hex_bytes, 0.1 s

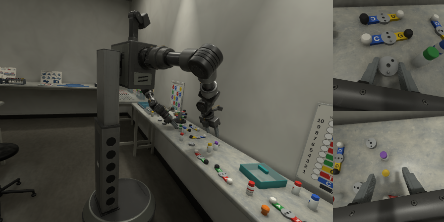R 305 332 921, 41 86 30, 59 0 -81, 58. L 127 449 1332, 77 64 -5, -7 0 -100, 41. Base. Camera 467, 2 24 97, 100 -9 0

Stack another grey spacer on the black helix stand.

80080080080080080078F81E8007E8800800800AD3800800800
